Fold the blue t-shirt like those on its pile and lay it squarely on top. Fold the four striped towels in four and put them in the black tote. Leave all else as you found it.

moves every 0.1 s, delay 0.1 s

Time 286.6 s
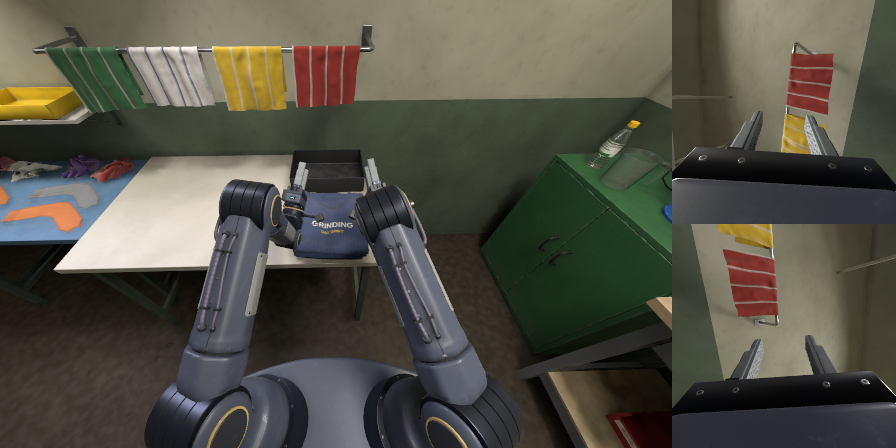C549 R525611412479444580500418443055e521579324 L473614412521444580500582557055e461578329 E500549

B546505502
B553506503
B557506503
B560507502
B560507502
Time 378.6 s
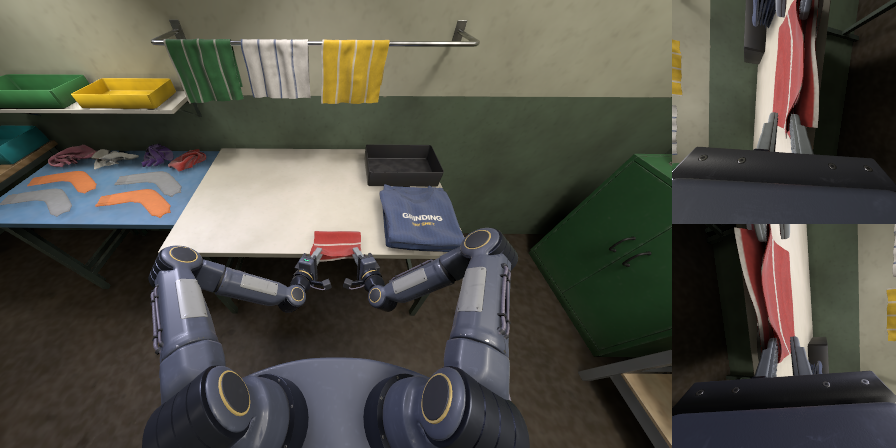C549 R517689380470526592500404528016e588616329 L484688380531526591500596473015e403626324 E500549

L500499499
hold
R500499499500500500503 L500499499500500500503
R500499496 L500499497
R500499492500501500506e502504499 L501499493500500500507
R501499488500502500500e502506499 L501500489500499501500
R501499485500502500508e502506499 L501500486500498501507
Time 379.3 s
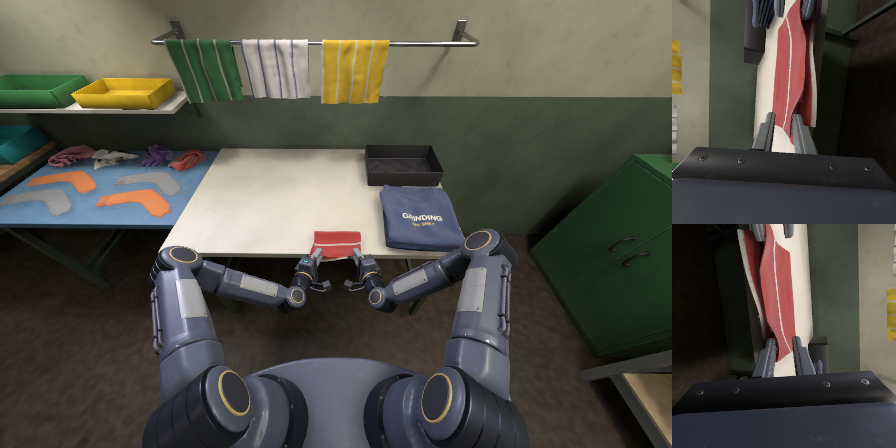C549 R518689377471526592501404528022e589617328 L484688377531526592500596472022e403627324 E500549

R500500483501502499500 L502501484500498501500
R500501483501502499510 L501501485501498501510
R500503482501502499500 L500503484501497501500
R500504484501503499514 L500504484501497501514e503516498
R499506487502503500500 L500506486502498500500e502517497
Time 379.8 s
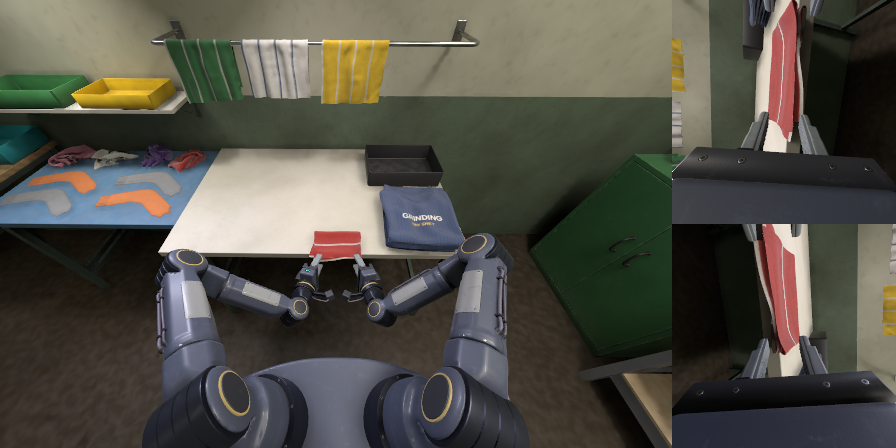C549 R518690368476526593500404527053e588622329 L484690369526526593499596473053e404632324 E500549

R499507491502502500507 L500507491502498500507
R500508494 L500507495
R501506497501501499500 L500506497501499501500
R500503498 L500503498
hold
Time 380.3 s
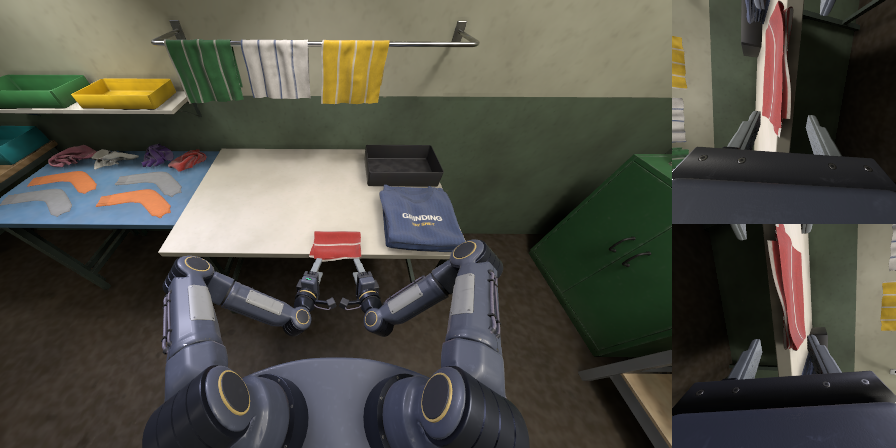C549 R518694366478524595500403525060e586628329 L484694366524524594499597475060e406637323 E500549

R500499499
L500500499
R500499500500500500497 L500500499500500500497
R500499502 L500499502501500500500
R500499506501500500500 L500499506501500500493
R501500510501500500497 L500500510501500499500
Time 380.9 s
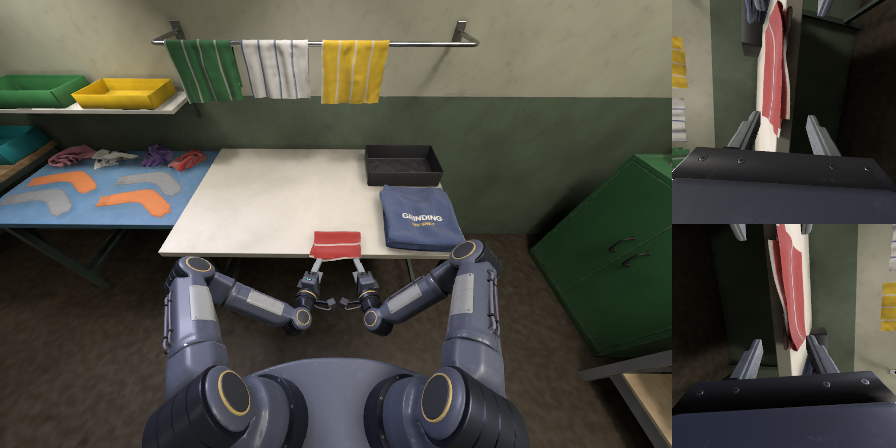C549 R518694367478524595500403524057e586628329 L484694368523523594499597476053e406637324 E500549

R501500513502500500492e501499500 L500500513501500499496
R501499515e502500499 L501500514501500500500
R500500515501500501497 L501499515502500500497
R501500513501500500500 L500499513
R501499511501500500500 L500500511501500500500e501501500
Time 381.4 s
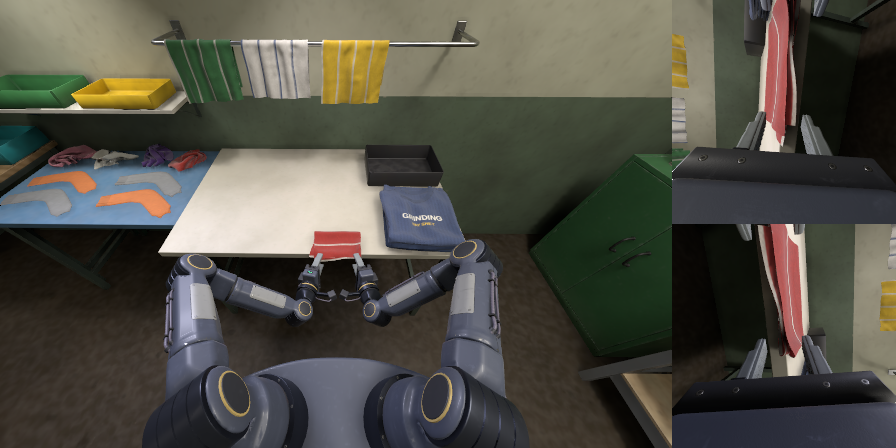C549 R518694375478521595500402522046e586627329 L485694375524521595500598479046e408636325 E500549

R501499509501500500500 L500500509
R500499506501500500500 L500500506
R500499503 L500499503
hold
hold
